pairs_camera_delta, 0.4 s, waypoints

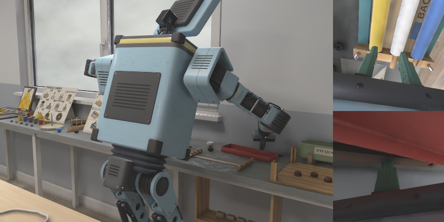R 518 203 1823, 6 77 63, -99 -2 11, 0. L -111 28 1971, 0 99 16, -61 12 -78, 40. Base. Camera 1274, 1 -99 -16

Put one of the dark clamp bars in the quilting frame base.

R: position x=+23 y=+7 z=-24 rotation rx=-0.4 ry=+0.1 rz=+0.0 grip=+1 | L: position x=+0 y=+0 z=+0 | base forward=+0 left=+0 turn_left=+0.0
